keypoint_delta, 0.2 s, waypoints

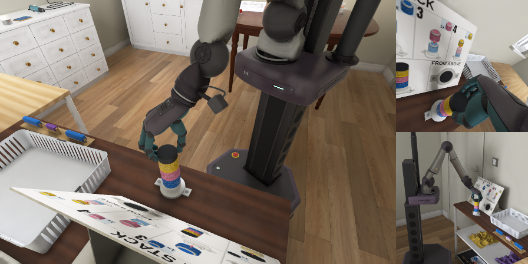R -81 372 340, 0 100 -1, -93 0 -37, 43, tips 15 17 124, 21 76 125, 3 74 125, -12 69 122, -28 71 109. Base. Camera 525, -1 67 74, 100 1 0

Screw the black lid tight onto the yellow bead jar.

R501500497483501456515501546t503517497i500489498m500495499r500501500l500500500 B500500500
